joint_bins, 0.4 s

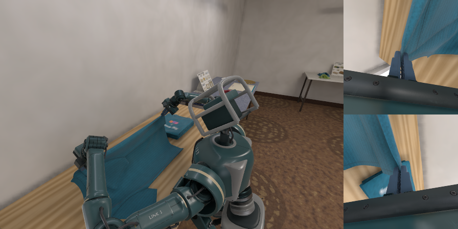R joints 117 62 -94 111 -100 79 -39, 524 -279 1011, 62 0 -78, 78 -1 62, 3. L joints 116 69 -93 106 -98 77 -52, 527 348 1011, 62 0 -79, -79 0 -62, 4. Torso joints 247. Base. Camera -85 640 1530, 46 -78 -43, -86 -51 1

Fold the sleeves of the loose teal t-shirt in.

116 118 124 110 125 119 122 3 116 116 124 110 126 119 123 6 128 128 128 128
